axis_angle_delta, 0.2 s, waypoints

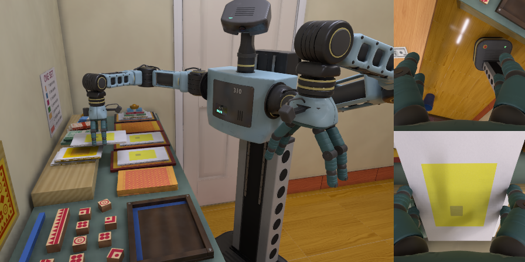R 467 -377 61, 1 0 -100, 41 91 1, 112, tips 19 -74 126, 19 74 126, -19 74 126, -19 -74 126. L 367 434 235, 0 0 -100, 0 -100 0, 112, tips 19 66 131, 19 -66 131, -19 -66 131, -19 66 131. Base. Camera 829 676 472, -60 -73 -34, -78 63 1

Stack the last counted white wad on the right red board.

right position: -5.7 -4.9 0.0; rotation: -0.10 0.99 -0.07 0.7; thumb: 0.0 0.5 0.2; index: 0.0 -0.8 0.4; middle: 0.0 -0.8 0.4; ring: 0.0 0.7 0.4
left position: 0.0 0.0 0.0; rotation: 0.72 -0.68 -0.12 0.1
base: 0.0 0.0 0.0
